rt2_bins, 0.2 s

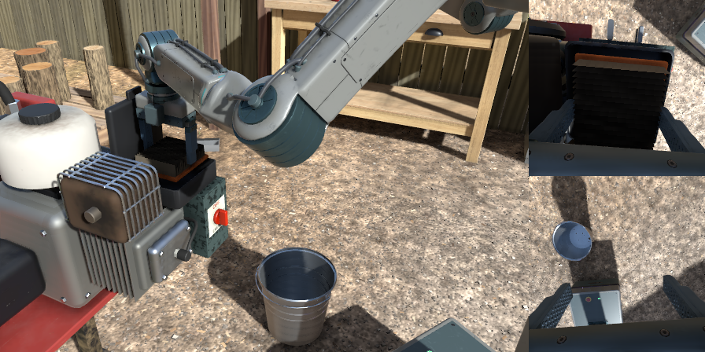R 724 -239 1085, 0 0 -100, 0 -100 0, 110. L 494 561 950, 2 1 -100, -84 -53 -3, 97. Camera -335 834 1381, 74 -45 -50, -52 -85 0

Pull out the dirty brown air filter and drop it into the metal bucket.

0 128 128 128 128 128 128 0 137 110 144 124 127 128 54
